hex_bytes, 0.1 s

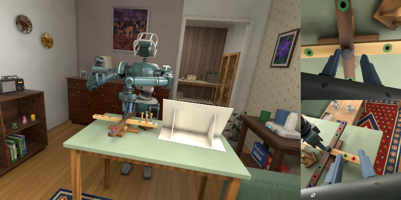R -347 159 1085, 28 66 -69, -93 0 -37, 32. L -135 336 1001, 0 100 4, 89 2 -45, 42. Base. Camera 1264, 2 24 97, 100 -9 0

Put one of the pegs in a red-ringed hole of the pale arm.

8837428AB85D7EF7A3B638628567C18378416C39F4800800800
